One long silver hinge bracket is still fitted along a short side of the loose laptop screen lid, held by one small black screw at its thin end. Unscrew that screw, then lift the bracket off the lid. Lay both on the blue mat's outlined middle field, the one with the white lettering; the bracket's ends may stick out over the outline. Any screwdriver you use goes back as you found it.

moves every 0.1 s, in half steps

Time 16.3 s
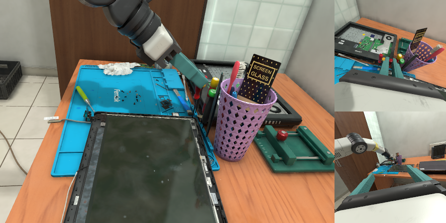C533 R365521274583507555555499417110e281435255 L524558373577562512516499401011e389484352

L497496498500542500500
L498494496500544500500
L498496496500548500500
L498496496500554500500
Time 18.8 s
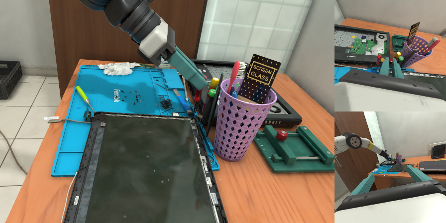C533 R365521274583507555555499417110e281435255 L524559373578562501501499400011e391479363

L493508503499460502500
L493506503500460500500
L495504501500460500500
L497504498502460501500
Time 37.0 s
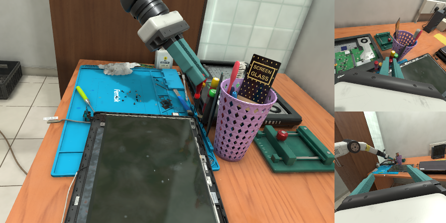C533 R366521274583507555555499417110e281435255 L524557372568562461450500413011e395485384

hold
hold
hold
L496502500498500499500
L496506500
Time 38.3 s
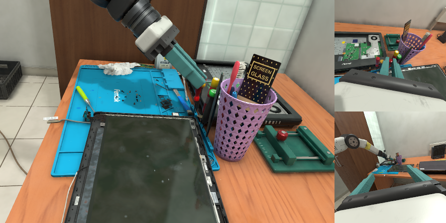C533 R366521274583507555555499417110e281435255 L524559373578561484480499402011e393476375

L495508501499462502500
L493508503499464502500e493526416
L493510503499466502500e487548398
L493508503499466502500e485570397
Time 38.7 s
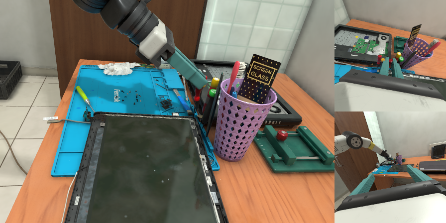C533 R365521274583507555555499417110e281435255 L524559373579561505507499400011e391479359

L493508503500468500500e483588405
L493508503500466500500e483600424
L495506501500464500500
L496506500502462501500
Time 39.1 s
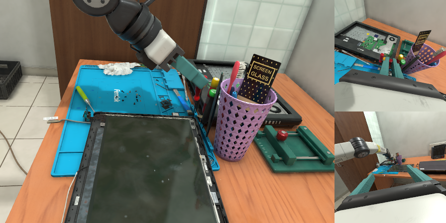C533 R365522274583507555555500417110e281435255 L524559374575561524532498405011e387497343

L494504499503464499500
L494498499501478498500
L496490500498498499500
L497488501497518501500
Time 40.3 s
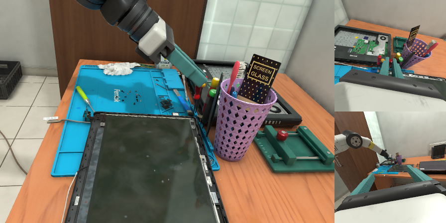C533 R365521274583507555555499417110e281435255 L523557373579561499499499400011e391476364

L497496498500542500500
L496498495500552500500
L496496500498552499500
L494500499500544500500
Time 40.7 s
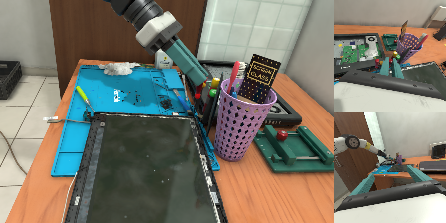C533 R366521274583507555555499417110e281435255 L524557372574561472465499406011e393479378

L494502499500532500500
L494500499500522500500
L496500500500514500500
hold
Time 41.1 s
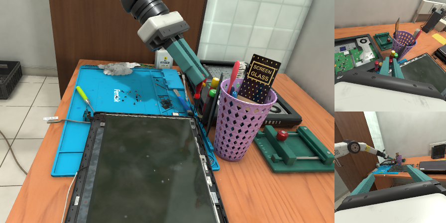C533 R366521274583507555555499417110e281435255 L523557372568561459449499414011e395486385

hold
hold
L497498501502500501500
L497504501503500502500
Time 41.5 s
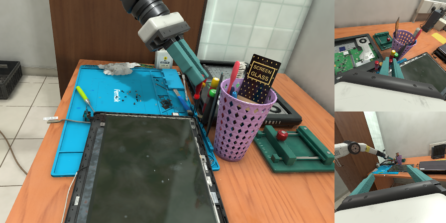C533 R366521274583507555555499417110e281435255 L523557372567561459448499414011e395487385

L497508501
L497510501502496501500
L497506501500482500500
L497506501501468498500
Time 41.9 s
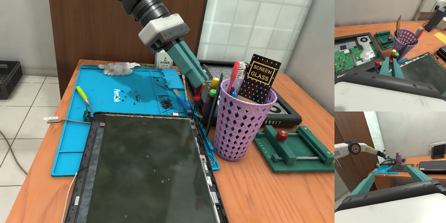C533 R365521274583507555555499417110e281435255 L524559372569562463453500412011e395486383

L496506502500462500500
L496506502499462502500
L495506504499462502500e493488442
L493508503499462502500
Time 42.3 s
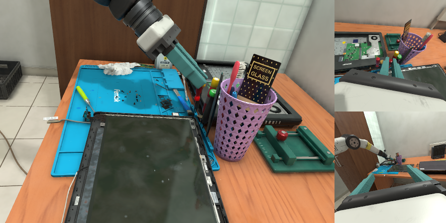C533 R366521274583507555555499417110e281435255 L524559373577562485480500402011e393478372

L493508503499460502500
L492510505499460502500
L492510505499462502500
L493510503499462502500
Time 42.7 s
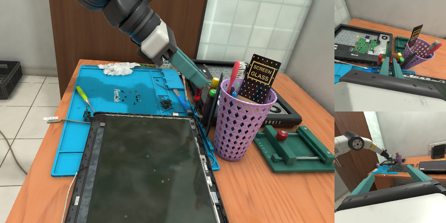C533 R365521274583507555555499417110e281435255 L524558374578562507509500400011e390482356

L493508500502462501500
L493508500502462501500
L495506501500460500500
L495506501500462500500
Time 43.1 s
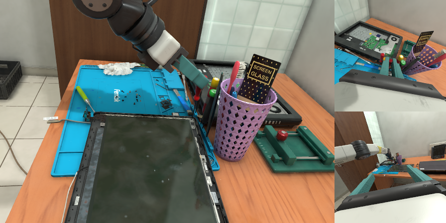C533 R365521274583507555555500417110e281435255 L524558374573562529537500407011e388501345

L495500501500476500500
L495492501498492499500
L496488500498512499500
L497488501498530499500
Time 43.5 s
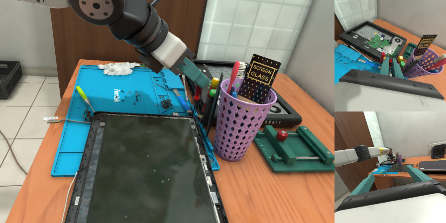C533 R365522274583507555555499417110e281435255 L524558373571562534543500410011e388503345

L497494501500538500500
L497498501500538500500e508430526
L497500501499538502500
L496500500499538502500
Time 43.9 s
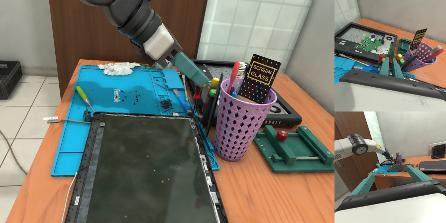C533 R366521274583507555555499417110e281435255 L524558374577562513517500401011e389486350

L495496497500540500500
L496496495500542500500
L498496496500544500500
L498496496500550500500
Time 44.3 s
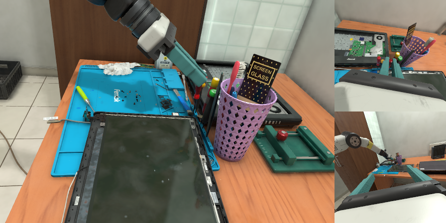C533 R365521274583507555555499417110e281435255 L524557373578562490487500401011e392476369

L496498495500554500500
L495500497500548500500
L492502498500536500500
L494500499500524500500
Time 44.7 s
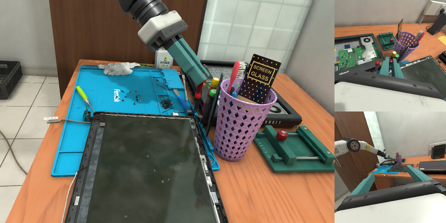C533 R366521274583507555555499417110e281435255 L524557372570562465455500411011e394483382

L494500499500516500500
hold
L496500500500502500500
hold
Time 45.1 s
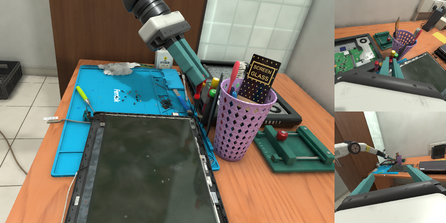C533 R366521274583507555555499417110e281435255 L524557372567562460449500414011e395487385

hold
hold
L495498501
L493500503
L495504501
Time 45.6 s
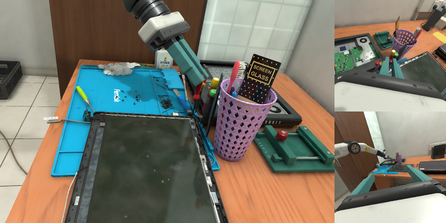C533 R366521274583507555555499417110e281435255 L523558372567562460449500414011e395487385

L496508500500498500500
L497506501500484500500
L497504501500470500500
L496504500500462500500e492466444
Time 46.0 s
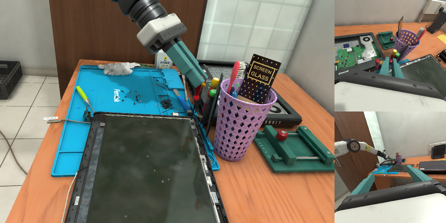C533 R365521274583507555555499417110e281435255 L523558373572562468459500409011e394482381

L497504501499460502500
L495504501499460502500
L495506501499462502500
L495506501499462502500
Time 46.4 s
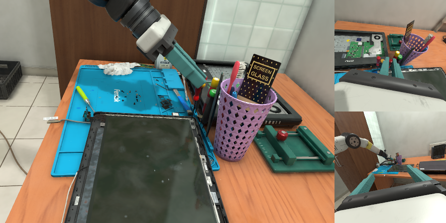C533 R366521274583507555555499417110e281435255 L524558373578562490487500401011e392477369

L493506503499460502500
L493506503499462502500
L495506504499462502500
L495506501500462500500
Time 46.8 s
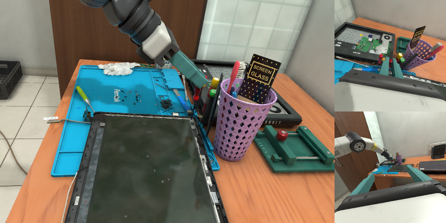C533 R366521274583507555555499417110e281435255 L524558374577563512516499401011e389486351

L493504500501460498500
L496504500501460498500
L497502501500462500500
L497496501500476500500
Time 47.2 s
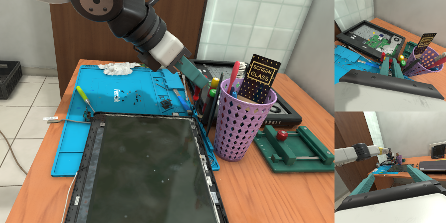C533 R365522274583507555555500417110e281435255 L523558374570563534544500410011e388503346

L496488502
L496486500499514497500
L497490501498530499500
L496496500500538500500
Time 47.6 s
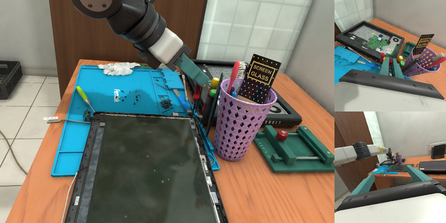C533 R365521274583507555555499417110e281435255 L523557374573563528537499407011e388498344

L497498501500540500500e507426527
L496498500500540500500
L497498498502540501500
L495496497500540500500
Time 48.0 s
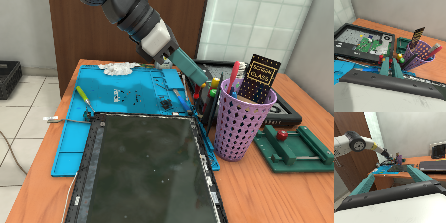C533 R365521274583507555555499417110e281435255 L523557374578562507509500400011e390481355

L495496497499542502500
L496496495500546500500
L499498495500554500500
L499496497500554500500
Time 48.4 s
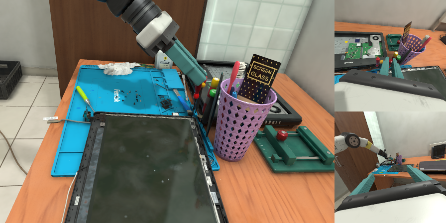C533 R365521274583507555555499417110e281435255 L524556372576562481475500403011e393477374

L494500499500546500500
L492502498500534500500
L494500499500522500500
L494500499500512500500
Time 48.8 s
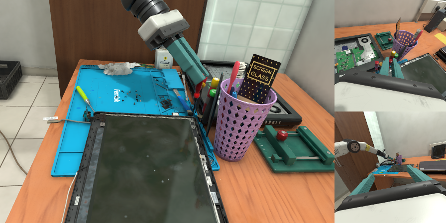C533 R366521274583507555555499417110e281435255 L523557372568563462451500413011e395485383

L496498500500506500500
hold
hold
hold
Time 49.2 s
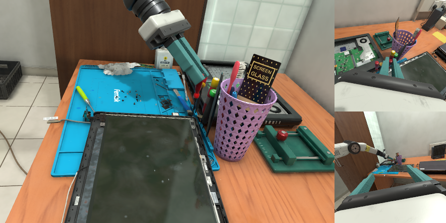C533 R366521275583507555555499417110e281435255 L523557372567563460449500414011e395487385

L496506500
L497514501498496499500
L499510502498482499500
L497504501500470500500
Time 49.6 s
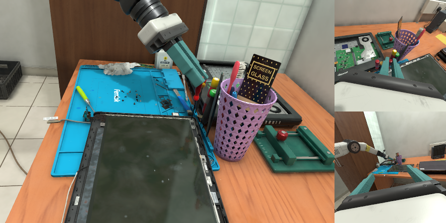C533 R365521274583507555555499417110e281435255 L524558373571562466456500410011e395485383

L495504501500464500500e491462445
L495504501500462500500e491472445
L496504502499460502500
L495506501499460502500
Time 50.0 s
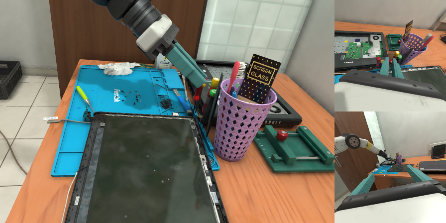C533 R366521274583507555555499417110e281435255 L524558373578562488484500401011e393477372

L493506503499462502500
L493508503499462502500
L493508503499462502500
L492508502500462500500
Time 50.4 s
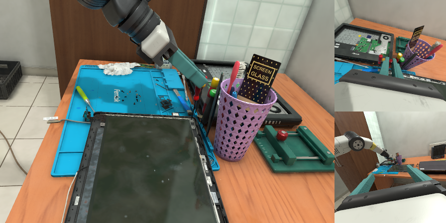C533 R365521274583507555555499417110e281435255 L524558374578562509512499401011e390481356

L493506503500462500500
L496506502499460502500
L496504500502460501500
L495504497503462499500
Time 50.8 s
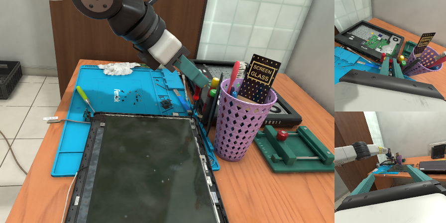C533 R365522274583507555555500417110e281435255 L523558374571563532540500409011e388500344

L494498499501476498500
L495490501
L497486501498514499500
L497488501498530499500
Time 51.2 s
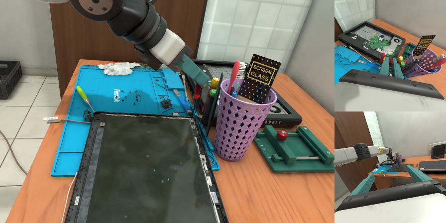C533 R365521274583507555555499417110e281435255 L523557374572562531540499408011e388502344

L496494500500536500500
L496498500500538500500e508430529
L497500501499538502500e515426556
L498500499501538503500
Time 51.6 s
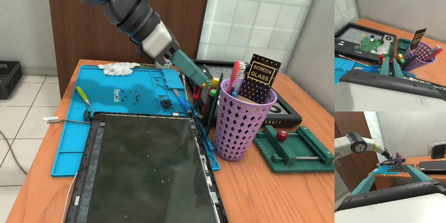C533 R366521274583507555555499417110e281435255 L523557374578562510514499401011e389485349

L498496496502540501500
L496496495500542500500
L495496497498544499500
L497496498498552499500
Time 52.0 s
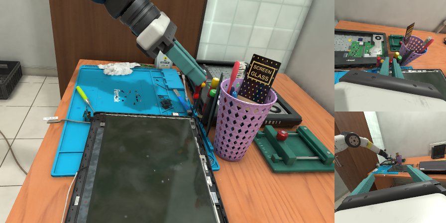C533 R365521274583507555555499417110e281435255 L523557373577562486483500402011e392475369

L498496496500554500500
L496498500500548500500
L494500499500536500500
L494502499500524500500
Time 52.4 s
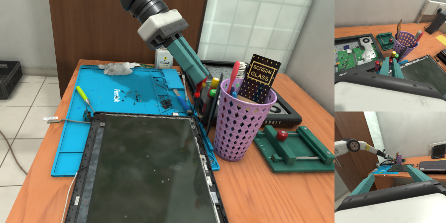C533 R366521274583507555555499417110e281435255 L524556372569562463453500412011e394483382

L494502499500516500500
hold
hold
hold
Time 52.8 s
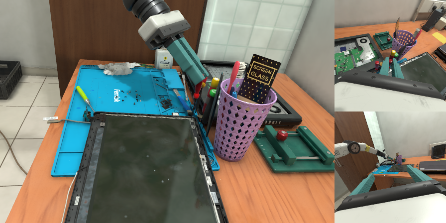C533 R366521275583507555555499417110e281435255 L523557372567562460449500414011e395486385

L496506500
L496514500501498498500
L497510501499484497500
L497504501500468500500e495464455
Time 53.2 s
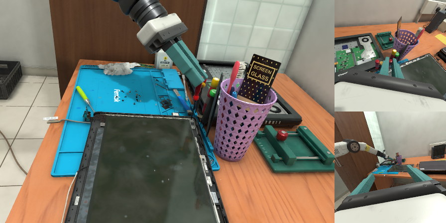C533 R365521274583507555555499417110e281435255 L523558373571561465456500410011e395484384

L496504500500462500500e492466444
L497504501499460502500e492476448
L496504502499460502500e492486451
L496506502499462502500e492498444
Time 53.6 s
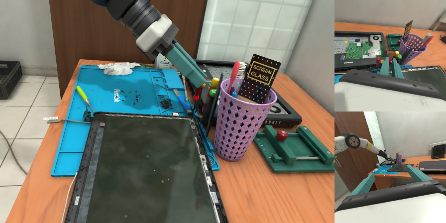C533 R366521274583507555555499417110e281435255 L524558373578561488484500401011e393477372

L493506503499462502500
L493508503499460502500
L495508504499462502500
L493508503500464500500
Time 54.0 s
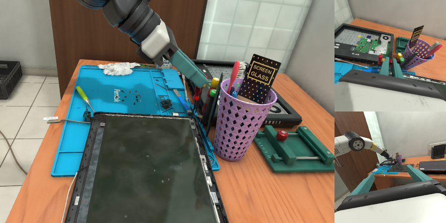C533 R366521274583507555555499417110e281435255 L524558374578562509512500401011e390481356

L493506503500464500500
L495506501500462500500
L495504501500460500500
L496504500501462498500
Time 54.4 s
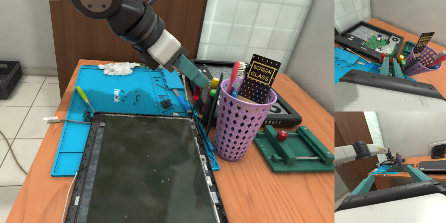C533 R365522274583507555555500417110e281435255 L523558374572562531539500408011e388499344

L496500500501472498500
L496490500
L497486501498510499500
L497488501498528499500
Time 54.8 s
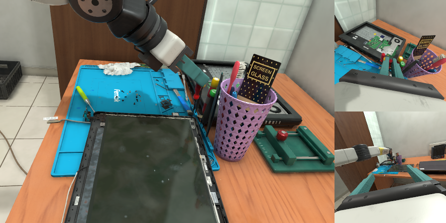C533 R365522274583507555555499417110e281435255 L523557373572562532541500409011e388503344

L496494502498536499500
L496498500500538500500e505428522
L496498500502536501500
L498500499501536503500
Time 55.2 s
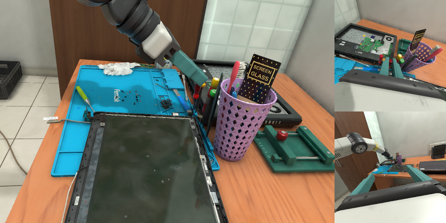C533 R366521274583507555555499417110e281435255 L523557374578562512516500401011e388486348

L496498500499538502500
L495496497500540500500
L498494496500542500500
L496496495500548500500
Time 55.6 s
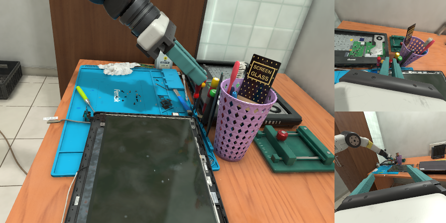C533 R365521274583507555555499417110e281435255 L523557373578562489486500401011e392475368

L495498497498554499500
L497498498498550499500
L494500499500542500500
L494502499500530500500
